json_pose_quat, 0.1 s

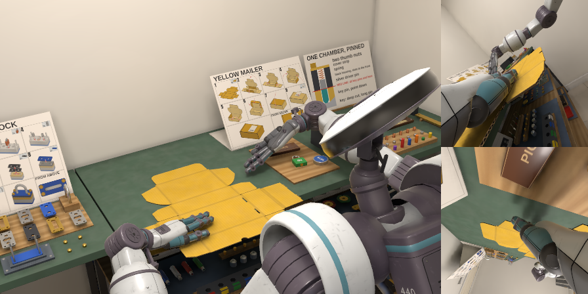R 937 -188 1023, 25 89 37, -16 42 -89, 34, tips 73 128 92, 37 175 123, 6 190 126. L 701 196 824, 25 -40 -88, -22 87 -45, 33, tips 73 -128 92, 38 -178 119, 6 -185 131. Base. Camera -561 690 1849, 80 -40 -45, -47 -88 -5
{"right": {"position": [0.937, -0.188, 1.023], "rotation": [0.829, -0.539, 0.148, 0.000], "gripper": 0.034, "thumb": [0.073, 0.128, 0.092], "index": [0.037, 0.175, 0.123], "middle": [0.006, 0.190, 0.126]}, "left": {"position": [0.701, 0.196, 0.824], "rotation": [0.098, -0.136, 0.961, -0.220], "gripper": 0.033, "thumb": [0.073, -0.128, 0.092], "index": [0.038, -0.178, 0.119], "middle": [0.006, -0.185, 0.131]}, "base": [0.000, 0.000, 0.000]}

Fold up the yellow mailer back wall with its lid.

{"right": {"rotation": [0.829, -0.540, 0.147, -0.001], "gripper": 0.033, "thumb": [0.072, 0.128, 0.092], "index": [0.037, 0.179, 0.118], "middle": [0.005, 0.189, 0.126]}, "left": {"position": [0.701, 0.195, 0.824], "rotation": [0.104, -0.134, 0.960, -0.221], "gripper": 0.034, "middle": [0.006, -0.187, 0.128]}}
